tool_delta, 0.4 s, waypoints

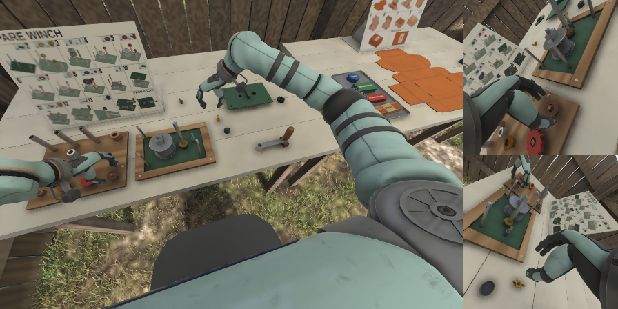R -57 383 419, 0 100 0, -100 0 6, 37, tips 12 14 104, 20 64 105, 5 64 105. L -364 452 189, 0 100 1, -15 1 -99, 43, tips 12 -11 104, 20 -67 105, 6 -67 105. Base. Camera 500, 3 87 50, 100 -4 0

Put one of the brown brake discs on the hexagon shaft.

R499500500500500501501t500499500i500500500m500500500 L500502518501500501499t500500500i500500500m500500500 B500500499
